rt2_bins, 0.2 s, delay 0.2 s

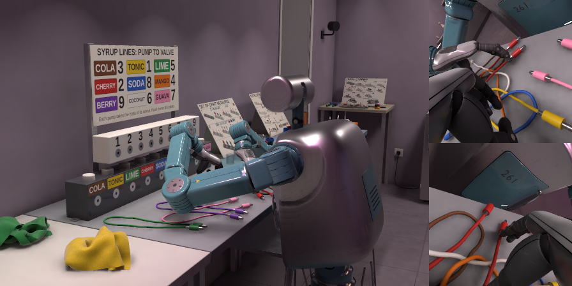R 353 -105 27, 6 7 -100, -73 69 1, 96, tips 15 -12 123, 21 106 124, 4 106 125. L 449 31 56, 6 -7 -100, 57 82 -2, 8, tips 18 -30 106, 18 -63 108, 6 -44 74. Base. Camera -351 1563 520, 45 -88 -18, -89 -46 0

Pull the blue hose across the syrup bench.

0 128 128 130 128 128 128 0 128 128 128 128 128 128 128 128 128 128 128 128 128 128 128 233 128 128 128 128 128 128 128 128 128 128 128 128
